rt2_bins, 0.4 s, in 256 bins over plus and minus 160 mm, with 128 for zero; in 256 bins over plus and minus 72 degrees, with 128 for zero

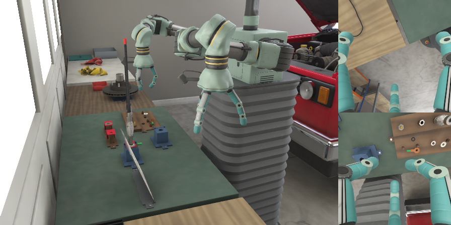R 456 -203 239, -1 0 -100, -69 -72 1, 51, tips 0 -40 147, 26 15 147, -26 15 147. L 444 443 303, 0 0 -100, 0 -100 0, 142, tips 0 82 147, 71 -41 147, -71 -41 147. Base. Camera 840 1120 617, -34 -87 -35, -93 36 0

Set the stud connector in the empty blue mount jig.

0 134 120 124 128 127 143 207 128 140 128 125 126 128 131 126 128 128 128 128 128 128 128 0 128 128 128 128 128 128 128 128 128 128 128 128
